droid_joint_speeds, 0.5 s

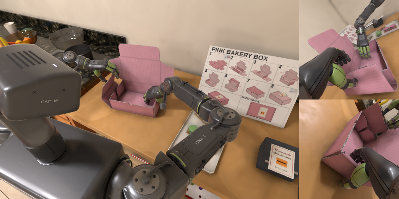R joints 83 29 -93 83 100 -45 -52, 547 -22 20, 30 1 -95, -7 100 -1, 70, tips 15 4 124, 21 89 125, 4 89 125, -13 90 122, -27 92 108. L joints 66 60 -60 86 132 -56 -62, 531 217 143, 18 -46 -87, -30 82 -49, 56, tips 15 -10 124, 21 -82 126, 3 -81 125, -13 -83 122, -27 -84 109. Torso joints 387. Base. Camera -79 -308 714, 64 33 -69, 40 -92 -7

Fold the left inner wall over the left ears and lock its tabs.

[0.00, 0.00, 0.00, 0.01, 0.00, 0.00, 0.01, 0.26, 0.000, 0.000, 0.000, 0.000, 0.000, 0.000, 0.000, 0.000, 0.000, 0.000, 0.000, 0.000, 0.000, 0.000, 0.000, 0.15, -0.20, -0.18, 0.07, -0.15, 0.15, 0.20, 0.46, 0.001, -0.003, 0.001, 0.000, 0.000, 0.000, 0.000, 0.000, 0.000, 0.000, 0.000, 0.000, 0.000, 0.000, 0.000, -0.001, 0.000, 0.000, 0.000]
